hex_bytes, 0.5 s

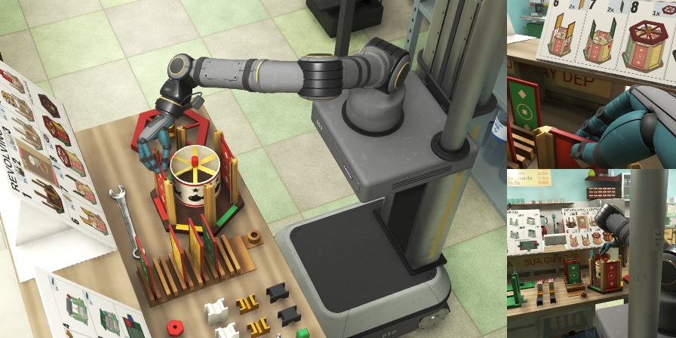R -184 1340 1068, 20 74 -64, -91 -9 -39, 1, tips 13 31 105, 18 44 106, 4 44 106. Base. Camera 1507, 1 78 62, 100 -1 0

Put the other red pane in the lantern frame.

7F67FD815800800800FA67FA7A681980783A8137FF82B80F800800800
